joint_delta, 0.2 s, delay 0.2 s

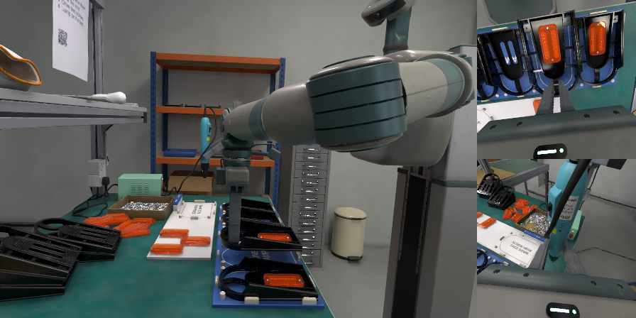R joints 74 74 -88 130 -147 44 -121, 622 -307 180, 76 28 -59, 34 -94 -1, 36. L joints 77 47 -90 120 77 -86 -106, 511 218 60, 0 0 -100, -2 100 0, 13. Torso joints 657. Base. Camera 531 885 328, -4 -99 -13, -100 3 4

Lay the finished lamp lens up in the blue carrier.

R499502501502497499502490 L480495472484469530493487 B500500500
